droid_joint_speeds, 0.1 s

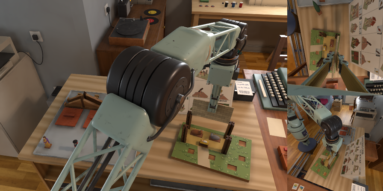R joints 27 51 56 -1 73 76, 921 -448 186, 0 -1 -100, 98 -21 0, 5. Torso joints 17. Base. Camera 185 -286 888, 73 13 -67, 16 -99 -2

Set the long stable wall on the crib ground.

[0.01, -0.01, 0.07, 0.00, -0.06, -0.01, 1.00, 0.000, 0.000, 0.000, 0.00]
